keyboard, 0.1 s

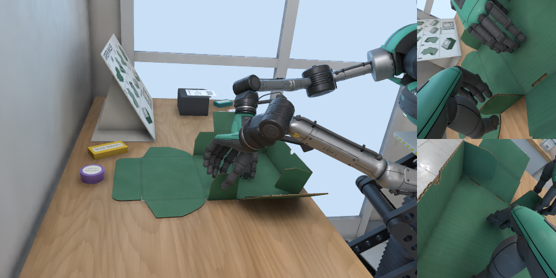R 144 439 835, -1 100 -3, 2 -3 -100, 96, tips 15 -12 122, 21 105 125, 4 107 125, -12 107 121, -28 104 103. L 65 394 669, -35 93 -7, 21 0 -98, 31, tips 15 -24 124, 21 -70 126, 4 -70 126, -12 -70 122, -28 -72 109. Base. Camera 454, 3 41 91, 100 -8 0

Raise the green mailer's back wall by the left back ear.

L> x1 thumb 0 -1 0 index 0 1 0 ring 0 1 0
